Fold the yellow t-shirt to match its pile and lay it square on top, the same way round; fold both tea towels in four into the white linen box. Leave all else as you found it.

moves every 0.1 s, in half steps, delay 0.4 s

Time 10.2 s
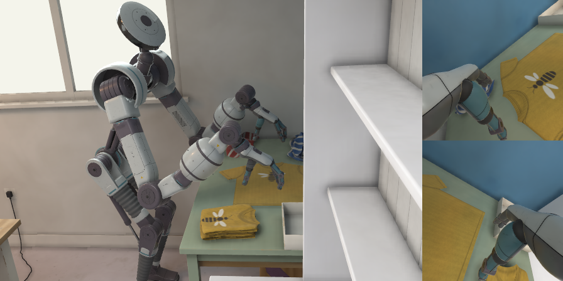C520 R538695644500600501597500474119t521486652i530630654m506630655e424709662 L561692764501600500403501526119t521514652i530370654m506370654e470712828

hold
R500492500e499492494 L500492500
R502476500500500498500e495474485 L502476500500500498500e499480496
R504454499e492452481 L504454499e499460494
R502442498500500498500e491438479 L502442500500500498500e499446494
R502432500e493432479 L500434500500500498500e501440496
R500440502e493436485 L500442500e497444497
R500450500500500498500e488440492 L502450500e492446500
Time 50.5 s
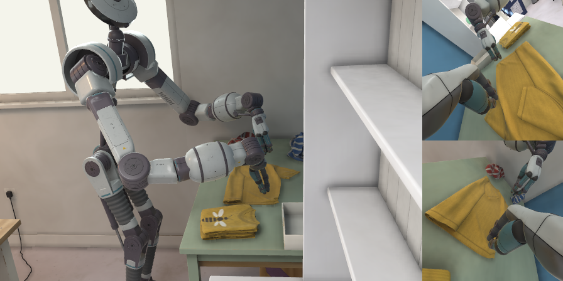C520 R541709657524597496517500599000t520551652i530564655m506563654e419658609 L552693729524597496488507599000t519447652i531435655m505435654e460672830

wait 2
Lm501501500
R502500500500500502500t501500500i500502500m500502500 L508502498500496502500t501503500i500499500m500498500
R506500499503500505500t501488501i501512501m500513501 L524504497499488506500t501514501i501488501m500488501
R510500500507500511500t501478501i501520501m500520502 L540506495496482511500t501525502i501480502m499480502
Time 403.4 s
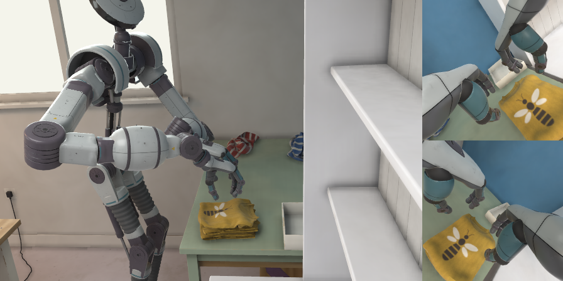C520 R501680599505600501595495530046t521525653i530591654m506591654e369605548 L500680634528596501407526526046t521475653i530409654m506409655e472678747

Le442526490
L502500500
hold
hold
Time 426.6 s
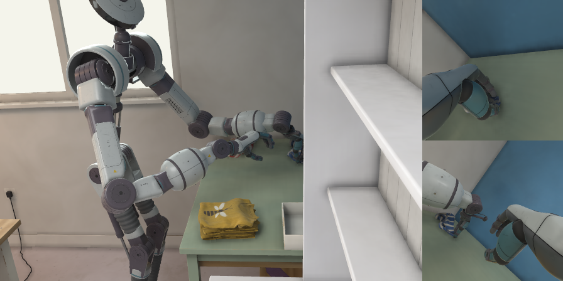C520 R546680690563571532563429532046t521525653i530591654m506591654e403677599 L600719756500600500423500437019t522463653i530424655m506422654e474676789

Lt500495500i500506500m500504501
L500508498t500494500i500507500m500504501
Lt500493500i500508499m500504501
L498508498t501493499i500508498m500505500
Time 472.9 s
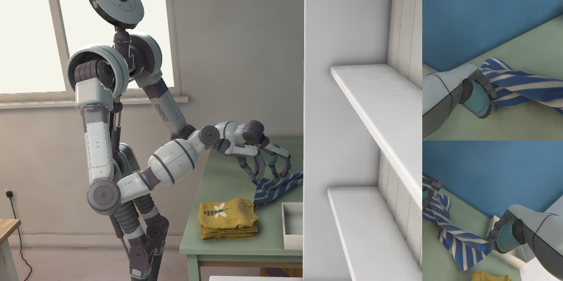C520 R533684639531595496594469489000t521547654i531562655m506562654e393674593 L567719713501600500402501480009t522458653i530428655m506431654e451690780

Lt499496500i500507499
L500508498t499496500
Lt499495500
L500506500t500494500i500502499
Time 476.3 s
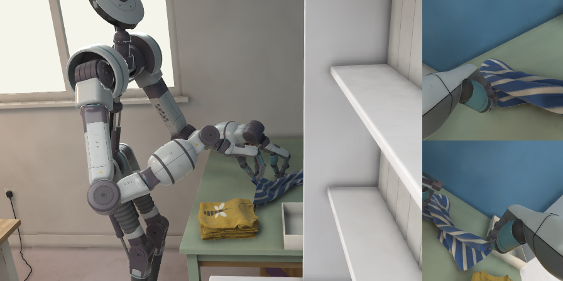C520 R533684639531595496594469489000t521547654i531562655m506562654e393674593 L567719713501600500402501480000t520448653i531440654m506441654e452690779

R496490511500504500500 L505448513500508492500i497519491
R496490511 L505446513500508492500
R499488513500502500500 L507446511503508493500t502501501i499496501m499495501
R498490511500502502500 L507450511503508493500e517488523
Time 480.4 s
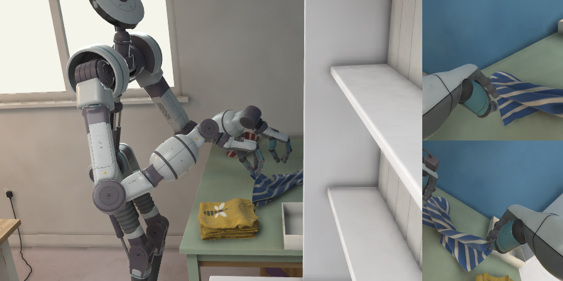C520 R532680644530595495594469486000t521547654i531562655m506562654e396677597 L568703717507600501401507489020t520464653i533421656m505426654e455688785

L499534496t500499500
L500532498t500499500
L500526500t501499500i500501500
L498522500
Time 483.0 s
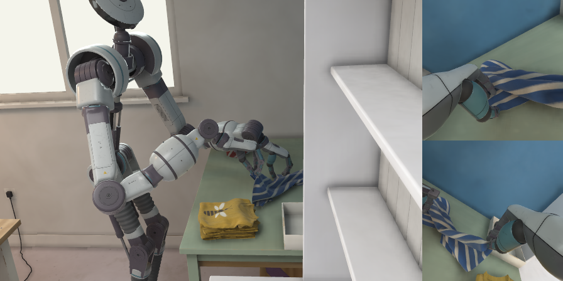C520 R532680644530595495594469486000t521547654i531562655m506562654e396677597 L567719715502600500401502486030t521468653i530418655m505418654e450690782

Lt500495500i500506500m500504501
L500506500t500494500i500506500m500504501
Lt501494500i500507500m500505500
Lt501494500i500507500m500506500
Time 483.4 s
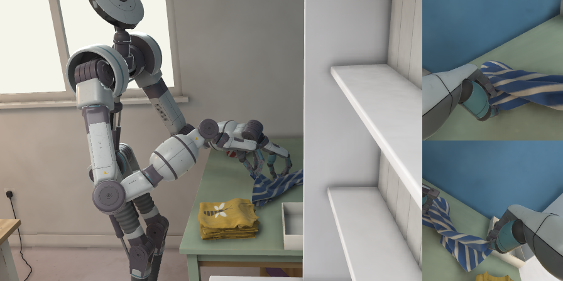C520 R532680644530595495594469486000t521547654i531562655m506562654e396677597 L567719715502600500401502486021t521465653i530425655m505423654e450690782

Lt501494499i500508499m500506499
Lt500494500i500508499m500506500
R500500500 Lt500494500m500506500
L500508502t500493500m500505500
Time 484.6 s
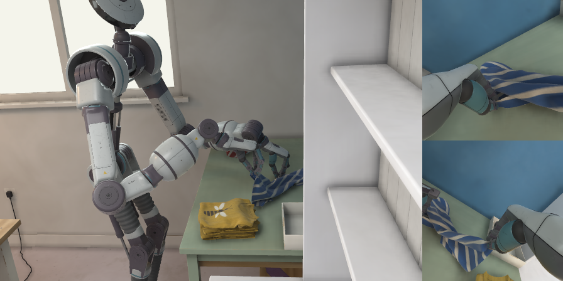C520 R532680644530595495594469486000t521547654i531562655m506562654e396677597 L567719714502600500401502486000t521455654i530438655m506439654e450690782

L500508502
hold
hold
hold
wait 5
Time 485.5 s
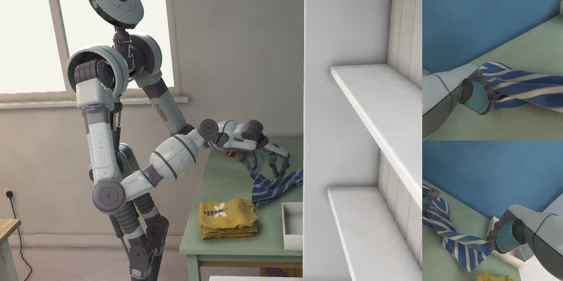C520 R532680644530595495594469486000t521547654i531562655m506562654e396677597 L567719714502600500401502486000t520455654i530438655m506439654e450690782

hold
R501496506500502500500 L497490507502502498500
R499490513 L497472513501502496500
R496482519500504498500 L498452517500504492500
R495480522500504498500 L495442515502506491500
R495482524500504500500 L496438517502506491500
R495480522500504500500 L500436518502506491500
R495478524500504500500e522504514 L504436518500508492500e513488532
R495476524500504500500 L506436519500508492500
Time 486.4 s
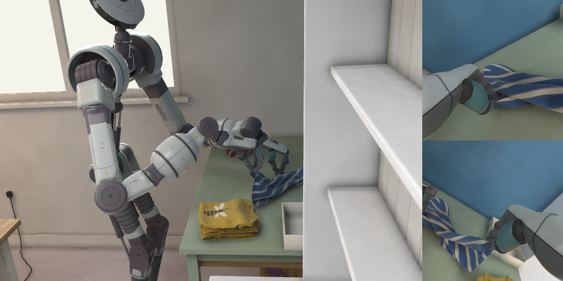C520 R532677647531595495594469484000t521547654i531562655m506562654e398678600 L566712717506600500401506488000t520455654i530438655m506439654e450690786

R495476524500504500500 L509436521501510494500
R493478524500504502500 L510438518501510494500
R493476524500504500500 L512436518501510494500
R495476522500504500500 L514438515499508494500
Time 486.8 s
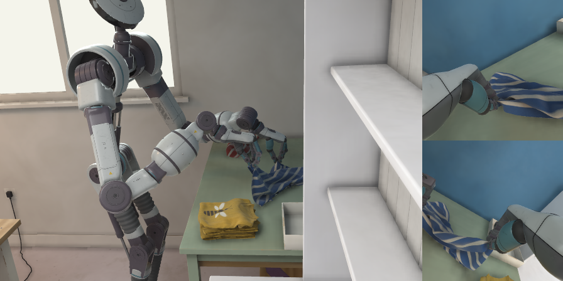C520 R530673651531595494593468481000t521547654i531562655m506562654e402679603 L567698721513599501401513494000t520455654i530438655m506439654e452687792

R495476522500504500500 L518438516499508494500
R495474522500504500500 L520440516501510494500
R495476522 L522442516500510492500e528478524
R494478520498504502500 L520448514499508494500e526480523
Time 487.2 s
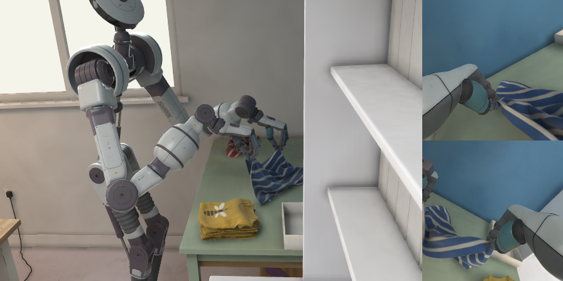C520 R529668656531595493592468479000t521547654i531562655m506562654e406681607 L569685724518598500402518501000t520455654i530438655m506439654e457684796

R496486511 L512470510
L505488503
L500502500500500500500
hold
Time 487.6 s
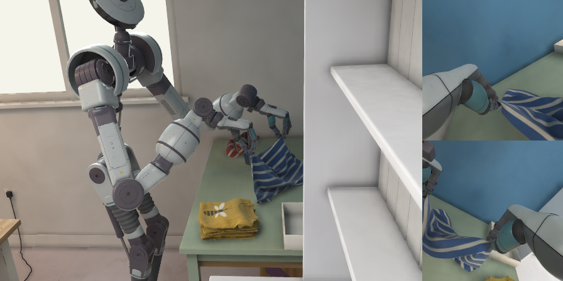C520 R528662661531595493592468476000t521547654i531562655m506562654e412682611 L574672728523597499403523507000t520455654i530438655m506439654e462680801

hold
hold
hold
hold
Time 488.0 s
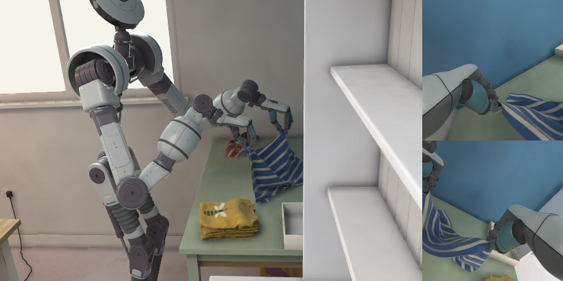C520 R528661662530595492592469476000t521547654i531562655m506562654e413682612 L575669728524597498403524508000t520455654i530438655m506439654e463680801

hold
hold
hold
hold
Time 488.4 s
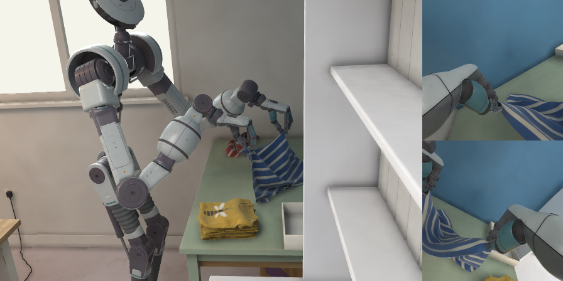C520 R528661662530595492592469476000t521547654i531562655m506562654e413682612 L575669728524597498403524508000t520455654i530438655m506439654e463680801

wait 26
Le492510481
Le483520461
Le478526450
Le482522455
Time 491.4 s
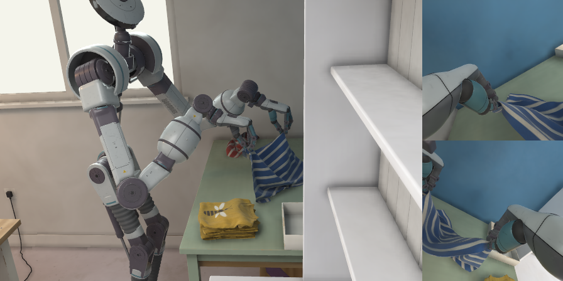C520 R528661662530595492592469476000t521547654i531562655m506562654e413682612 L575669728524597498403524508000t520455654i530438655m506439654e463680801

hold
hold
R500500502
hold
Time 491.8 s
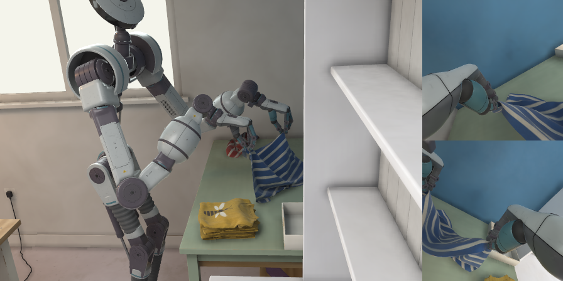C520 R528661662530595492592469476000t521547654i531562655m506562654e413682612 L575669728524597498403524508000t520455654i530438655m506439654e459684792

hold
hold
hold
R498498502 L500498502
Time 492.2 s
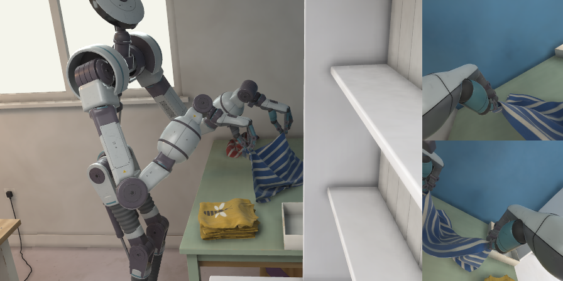C520 R528661662530595492592469476000t521547654i531562655m506562654e413682612 L575669728524597498403524508000t520455654i530438655m506439654e459684792

R496490511502502500500 L507488511500504498500
R492480520 L513474520500508498500
R488470529500504498500 L519462529500512498500
R485464534498506500500e539500526 L522454534500516498500
R484462538500506500500e546498533 L524452535500516498500
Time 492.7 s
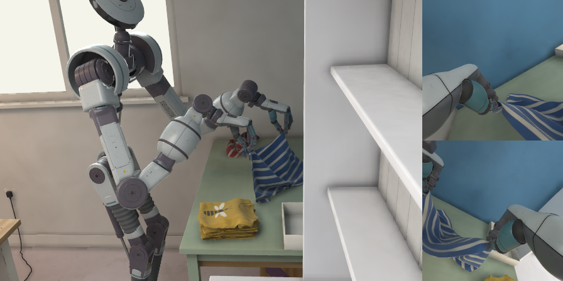C520 R527661662530595492592469475000t521547654i531562655m506562654e413682612 L575669729524597498403524508000t520455654i530438655m506439654e459684792

R484460538500506500500e547498537 L527450537499516496500
R484462538500508500500e547498543 L524452535497516497500
R486460538500508502500e549494542 L525448537498516498500
R485462540500506502500e549494542 L525450537500518498500
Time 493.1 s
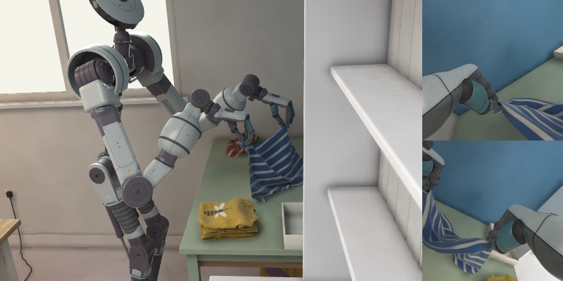C520 R525654668530595491591469472000t521547654i531562655m506562654e420682618 L579661735526597496405526517000t520455654i530438655m506439654e465679799

R484462538500506500500 L525450537499518496500
R484464538500506500500 L525454537498516498500
R486460538500506500500e543500570 L525448537497516497500
R488464536500506502500e517522619 L522452532500514498500
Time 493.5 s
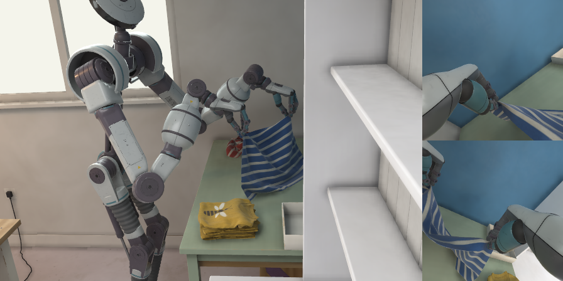C520 R522646677530595490589469468000t521547654i531562655m506562654e430681627 L584650742526596492408528528000t520455654i530438655m506439654e471672807

R487470532498506502500e495532643 L519462531500512498500
R489474525498506500500e490522621 L516466525498512498500
R492480518e493510586 L513474520498508498500
R496492509e496504546
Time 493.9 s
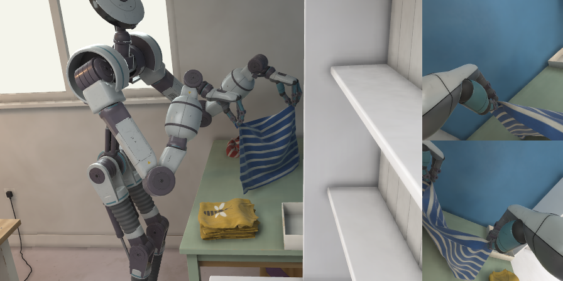C520 R519638684530595489588468464000t521547654i531562655m506562654e437683642 L590640750527595489413530538000t520455654i530438655m506439654e476666813

L502496500500502500500
hold
hold
hold
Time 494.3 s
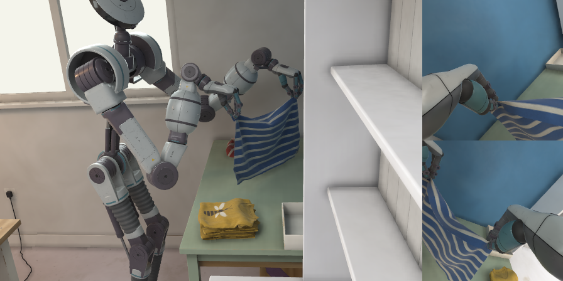C520 R516633690529595488587469462000t521547654i531562655m506562654e435686662 L593633755527595486416531544000t520455654i530438655m506439654e479662816

hold
hold
hold
hold
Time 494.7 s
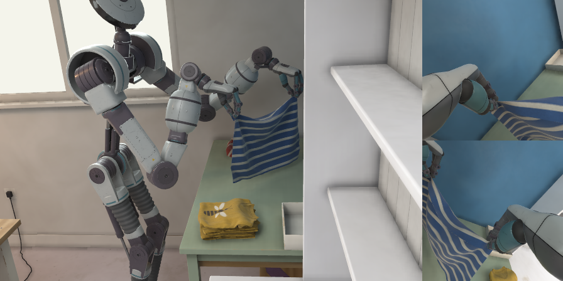C520 R516633690529595488587469462000t521547654i531562655m506562654e435686662 L593633754527595486416531545000t520455654i530438655m506439654e479662816

hold
hold
hold
hold
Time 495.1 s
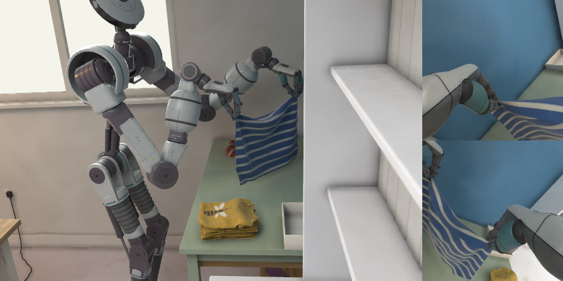C520 R516634690529595488587469462000t521547654i531562655m506562654e435686662 L593633754527595486416531544000t520455654i530438655m506439654e479662816

hold
hold
hold
hold
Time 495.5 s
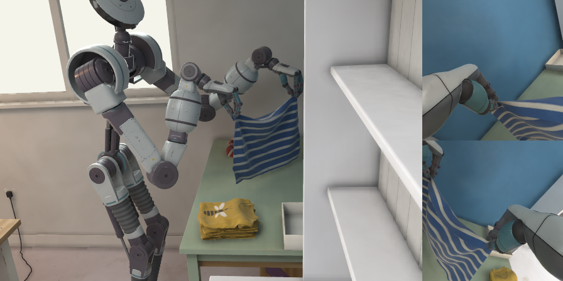C520 R516634690529595488587469462000t521547654i531562655m506562654e435686662 L593633754527595486416531544000t520455654i530438655m506439654e479662816

hold
hold
hold
hold
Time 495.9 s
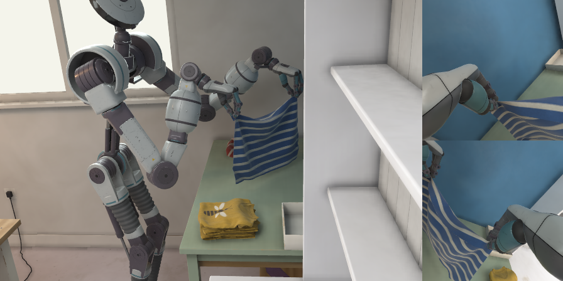C520 R516634690529595488587469462000t521547654i531562655m506562654e435686662 L593633754527595486416531544000t520455654i530438655m506439654e479662816

hold
hold
hold
hold
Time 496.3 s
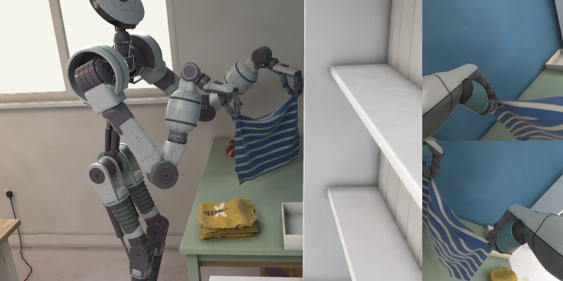C520 R516634690529595488587469462000t521547654i531562655m506562654e435686662 L593633754527595486416531544000t520455654i530438655m506439654e479662816

hold
hold
hold
hold
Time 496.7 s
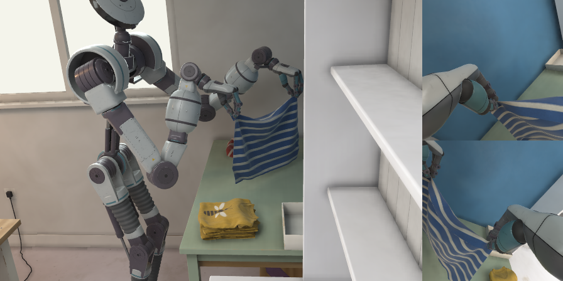C520 R516634690529595488587469462000t521547654i531562655m506562654e435686662 L593633754527595486416531544000t520455654i530438655m506439654e479662816

hold
hold
hold
hold
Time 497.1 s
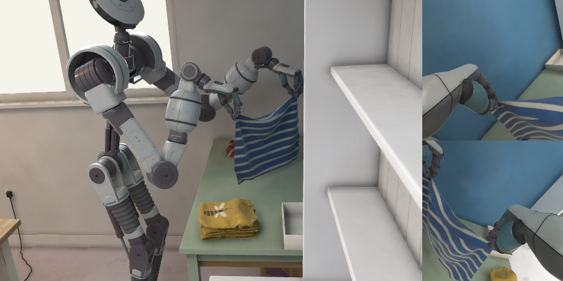C520 R516634690529595488587469462000t521547654i531562655m506562654e435686662 L593633754527595486416531544000t520455654i530438655m506439654e479662816

hold
hold
hold
R497500497500502500500 L505500503
R495500495e494502512 L508500506500502500500
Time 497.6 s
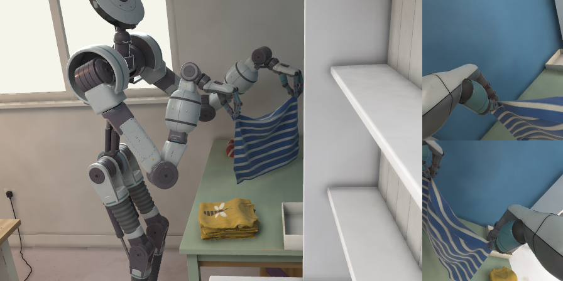C520 R516634690529595488587469462000t521547654i531562655m506562654e435686662 L593633754527595486416531544000t520455654i530438655m506439654e479662816

R492500494500504500500e489506517 L510500508
R490500492500504500500e488506519 L510500510500502498500
R490498492500504500500e491504514 L510500510500504498500
R490498494e492502512 L508500508
R493500495500504500500e494502510 L508498508500502500500
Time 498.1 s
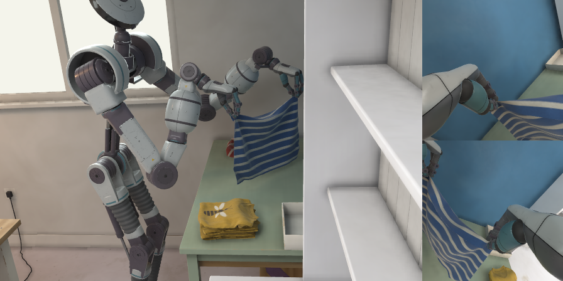C520 R516634689529595487586469461000t521547654i531562655m506562654e434687663 L594634755527595486416531545000t520455654i530438655m506439654e480661816

R495502495e494502510 L505500505
L503502503
hold
hold
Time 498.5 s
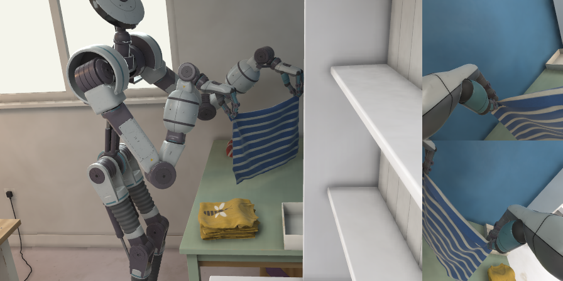C520 R514633687528595487585469459000t521547654i531562655m506562654e432687666 L596633757528595485417531547000t520455654i530438655m506439654e480660817

hold
hold
hold
hold
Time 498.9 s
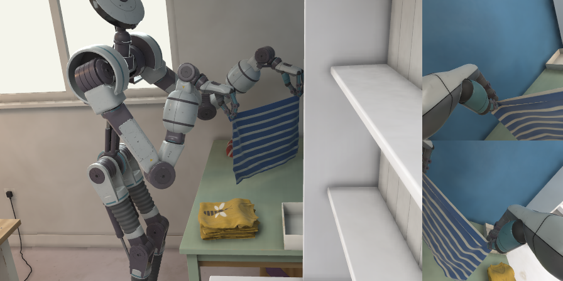C520 R513634687528595487585469458000t521547654i531562655m506562654e432688667 L596633758527595485417531547000t520455654i530438655m506439654e480660817

hold
hold
hold
hold
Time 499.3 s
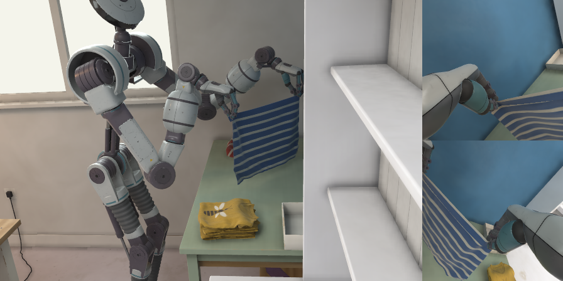C520 R513634687528595487585469458000t521547654i531562655m506562654e432688667 L596633758527595485417531547000t520455654i530438655m506439654e480660817

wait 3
R511508487e504498470 L511508485500502500500
R524516472e506496443 L524518470500504500500
R535526457500500502500e495500442 L535528457500506500500
R540532452500498502500e482504457 L540532452500506500500
R543538453500498500500e473510463 L540536450
R541542454 L538542452
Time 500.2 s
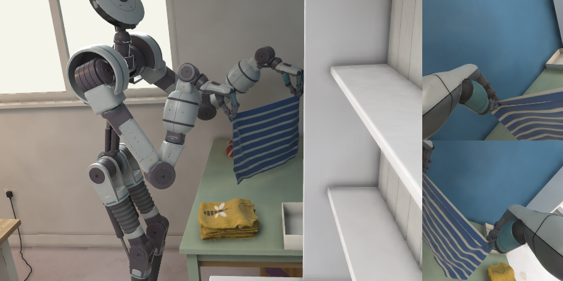C520 R515634686528595486585469458000t521547654i531562655m506562654e432687661 L598634756527595484418531548000t520455654i530438655m506439654e482660815

R539546454 L538546452
R539546454 L539544454
R539550454e469504452 L537550455
R537554457e477494417 L537552457
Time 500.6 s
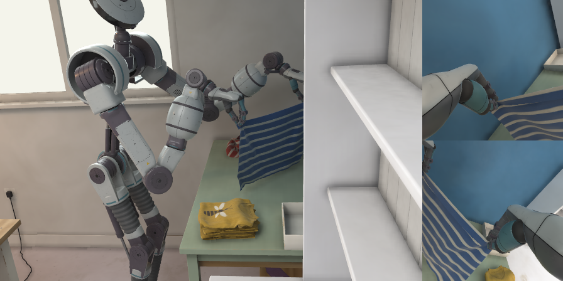C520 R523642676527595486586470459000t521547654i531562655m506562654e428689653 L606642746526595484419530550000t520455654i530438655m506439654e486661807

R537554457e483486405 L537552457
R537556457e476492432 L535554457
R536556459 L533554458
R532556462 L532556462
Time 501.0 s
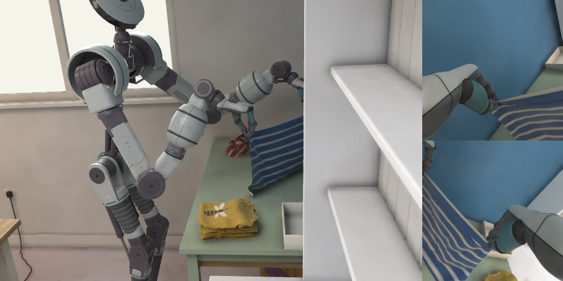C520 R531652666527595486586470459000t521547654i531562655m506562654e423689642 L614652736526595484419531550000t520455654i530438655m506439654e488662798

R531560464 L531558464
R531558464 L529558465
R527556467 L525554468
R524550472 L523550474
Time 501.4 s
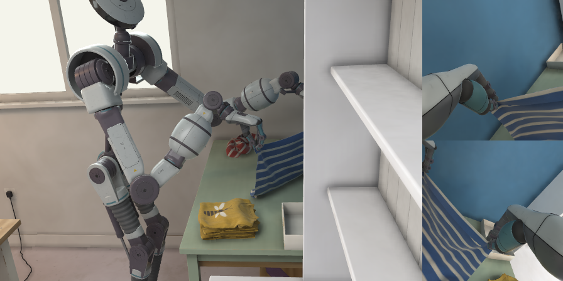C520 R539663657527595486586470458000t521547654i531562655m506562654e418688632 L621663727526595484419531550000t520455654i530438655m506439654e490662790

R518542480 L518540480
R513532487e489500486 L513530485
R506518492e493498489 L506516492
Re497500495
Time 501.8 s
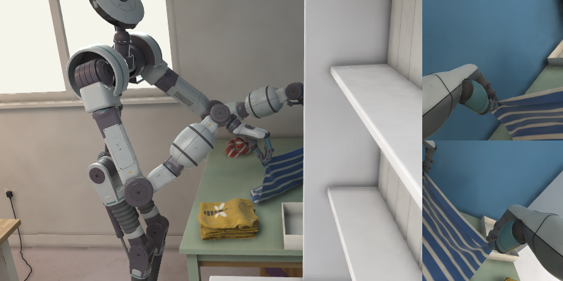C520 R545675650527595487586470458000t521547654i531562655m506562654e414689629 L627675720526595484419531550000t520455654i530438655m506439654e492662784

hold
hold
hold
hold
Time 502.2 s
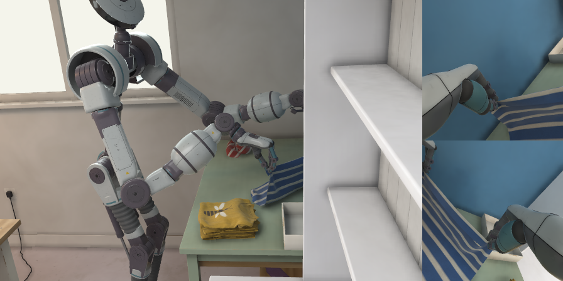C520 R547680647527595487586470458000t521547654i531562655m506562654e413688628 L630681717526595484419531550000t520455654i530438655m506439654e492662781

hold
hold
hold
R500514502 L498514502
R499530504498498500500 L497530505
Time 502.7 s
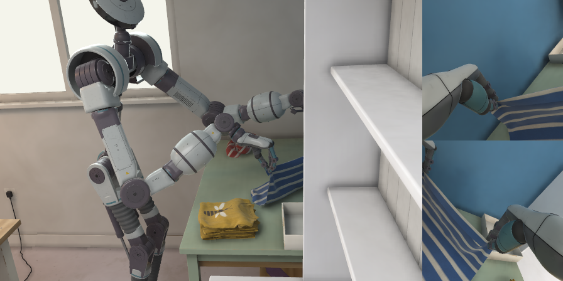C520 R547680647528595487586469458000t521547654i531562655m506562654e413689628 L630681717527595484419531550000t520455654i530438655m506439654e492663781

R494544510 L492544510498500502500
R489546515 L487544515
R484542522 L481542523
R478540528 L476540528
R474538530 L473538533
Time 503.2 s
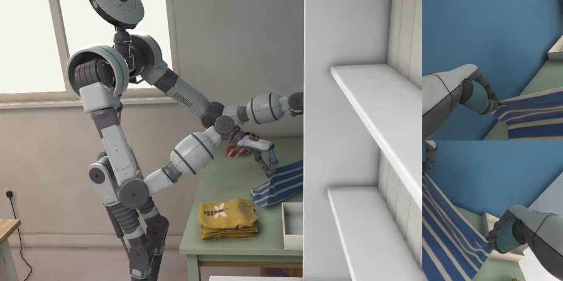C520 R546686648527595486586469459000t521547654i531562655m506562654e410690628 L629686718526595484419531550000t520455654i530438655m506439654e491664782

R474540530 L472540531
R476538530 L472540531
R476538532e470508513 L472538529
R475536532e470508513 L470538531
